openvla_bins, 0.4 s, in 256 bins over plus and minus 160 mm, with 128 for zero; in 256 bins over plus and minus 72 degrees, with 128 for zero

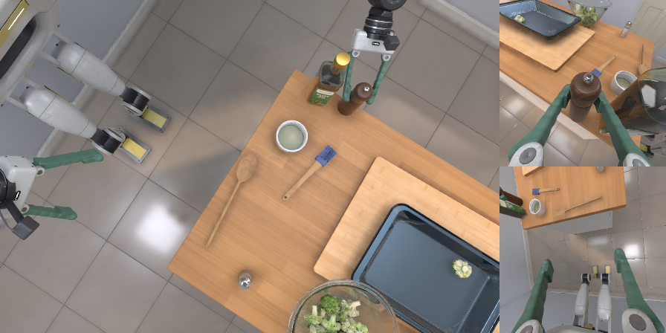R -340 37 702, 41 2 91, -48 85 20, 124. L 287 -186 922, -11 85 51, -99 -13 1, 44. Camera 1019, 0 -8 -100

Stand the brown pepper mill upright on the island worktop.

128 128 128 128 128 128 255 133 126 100 128 128 128 71
